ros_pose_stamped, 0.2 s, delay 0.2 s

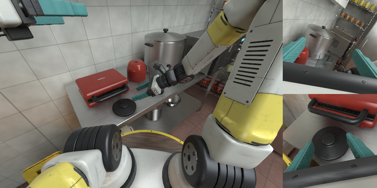R 420 96 130, 8 81 -58, 100 -9 2, 76. L 281 247 490, 90 -43 -7, -41 -89 19, 110. Camera -53 11 513, 77 10 -63, 12 -99 0
right_pose: {position: {x: 0.4200, y: 0.0960, z: 0.1300}, orientation: {x: -0.653, y: -0.603, z: -0.343, w: 0.304}}
right_gripper: {position: 0.0760}
left_pose: {position: {x: 0.2814, y: 0.2467, z: 0.4897}, orientation: {x: 0.726, y: -0.092, z: 0.646, w: 0.216}}
left_gripper: {position: 0.1100}

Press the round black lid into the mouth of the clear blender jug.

right_pose: {position: {x: 0.4165, y: 0.1100, z: 0.1057}, orientation: {x: -0.649, y: -0.617, z: -0.324, w: 0.306}}
right_gripper: {position: 0.0730}
left_pose: {position: {x: 0.2814, y: 0.2467, z: 0.4896}, orientation: {x: 0.725, y: -0.093, z: 0.647, w: 0.216}}
